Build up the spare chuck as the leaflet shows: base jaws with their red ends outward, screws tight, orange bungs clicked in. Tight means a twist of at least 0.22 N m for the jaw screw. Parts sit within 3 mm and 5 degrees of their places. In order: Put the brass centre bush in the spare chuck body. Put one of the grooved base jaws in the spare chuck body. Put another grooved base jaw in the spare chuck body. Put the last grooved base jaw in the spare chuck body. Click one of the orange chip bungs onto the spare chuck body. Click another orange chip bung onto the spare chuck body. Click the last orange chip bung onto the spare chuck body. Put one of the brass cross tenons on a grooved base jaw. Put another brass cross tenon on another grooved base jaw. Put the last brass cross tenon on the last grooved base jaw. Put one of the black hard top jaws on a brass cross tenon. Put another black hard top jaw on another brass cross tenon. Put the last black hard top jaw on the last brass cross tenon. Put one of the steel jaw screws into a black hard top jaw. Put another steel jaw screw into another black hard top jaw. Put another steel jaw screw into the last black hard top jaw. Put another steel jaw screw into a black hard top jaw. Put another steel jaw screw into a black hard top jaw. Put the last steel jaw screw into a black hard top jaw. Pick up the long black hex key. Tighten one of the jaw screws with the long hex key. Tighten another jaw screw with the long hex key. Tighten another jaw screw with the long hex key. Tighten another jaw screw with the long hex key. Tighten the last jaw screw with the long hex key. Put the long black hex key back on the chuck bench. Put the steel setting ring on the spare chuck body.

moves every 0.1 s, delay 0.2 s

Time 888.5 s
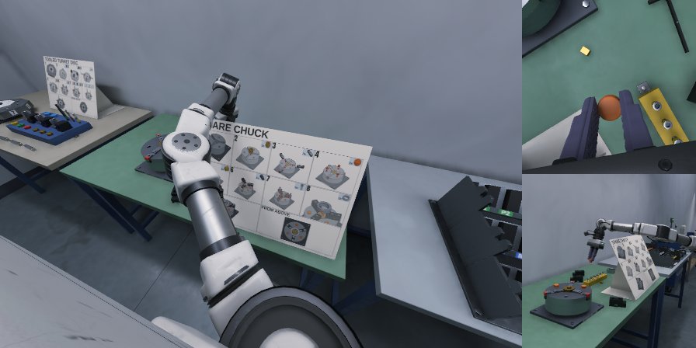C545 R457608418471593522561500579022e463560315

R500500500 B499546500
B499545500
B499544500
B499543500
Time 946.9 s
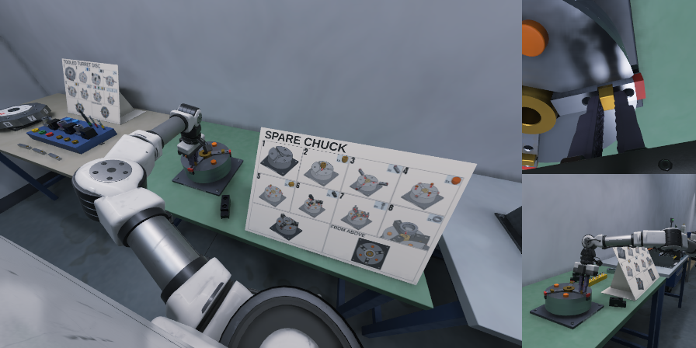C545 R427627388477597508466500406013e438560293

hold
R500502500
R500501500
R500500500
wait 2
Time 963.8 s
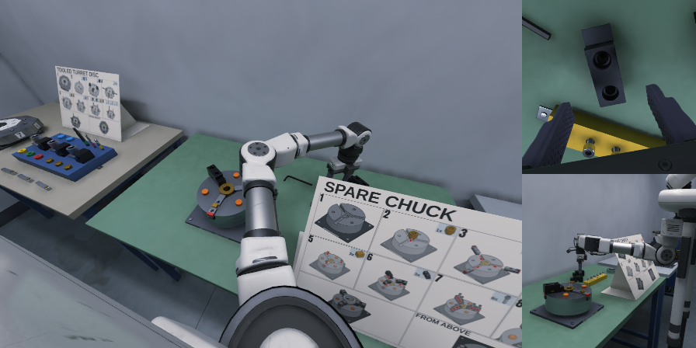C545 R580639371500600500596500527072e498575330

R498519508
R499518503
R500518501
R500517500
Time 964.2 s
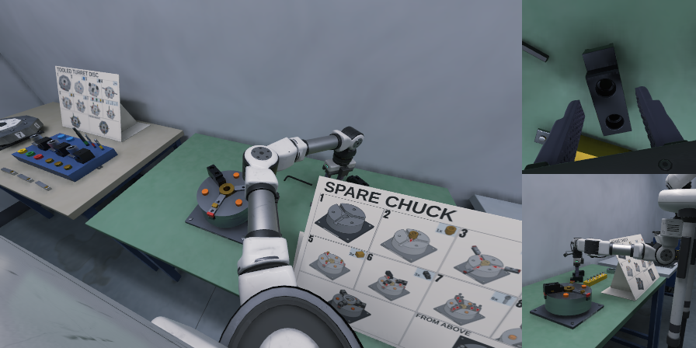C545 R579646375500600500597500526052e500579330

R500513500
R500509500
hold
hold
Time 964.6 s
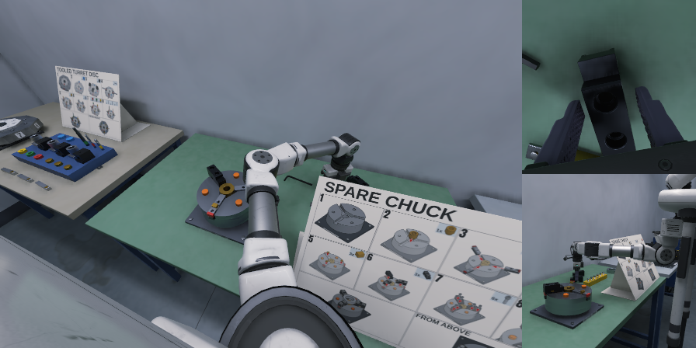C545 R579652375500600500597500526052e500582330

hold
R500500500500500500460
R500500500500500500460
R500500500500500500460
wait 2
R500500500500500500461
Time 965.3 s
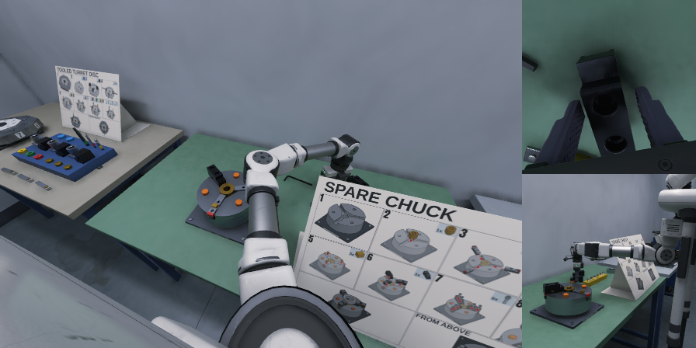C545 R579653375500600500597500526046e501583330

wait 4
R500497500
R500492500
R500479500
R499467500
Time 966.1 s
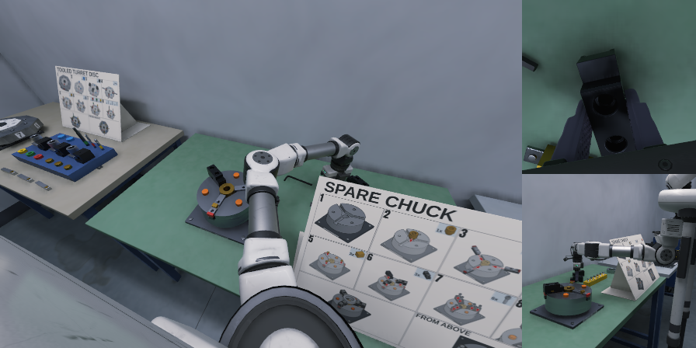C545 R579653375500600500597500526032e500583330

R494457499500498500500
R486457497500494500500
R470463494500488500500
R453472490500482500500
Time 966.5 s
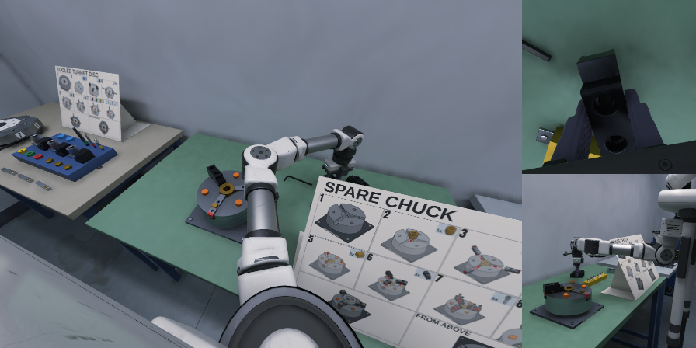C545 R578642375500600500596500527032e499577330

R442478488499477500500
R437481487499475500500
R436482487499474500500e443492477
R436482487500473500500e445492473
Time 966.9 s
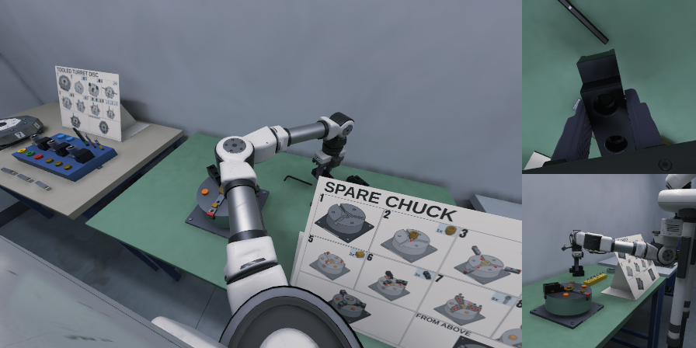C545 R561630372500600500588500548032e482570326

R436482486500473500500e448490469
R435483486500472500500e450489465
R435483486499471500500e455487463
R435485486499470500500
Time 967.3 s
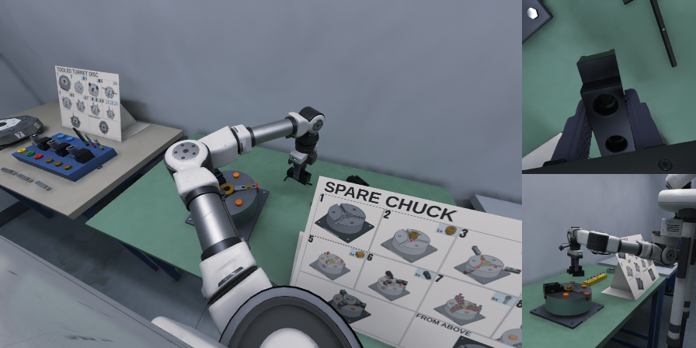C545 R535623366500600500564500577032e460566314

R435488486499468500500
R436491486500466500500
R442497487500467500500
R452503488500471500500
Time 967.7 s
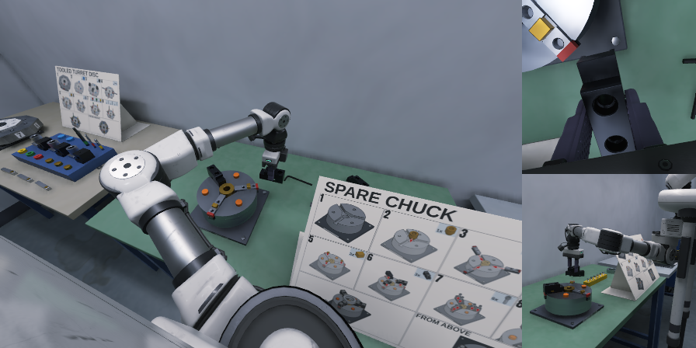C545 R509618360501600500526500597032e442561298

R469506493499480501500
R485506497500490501500
R496503499500496500500
hold
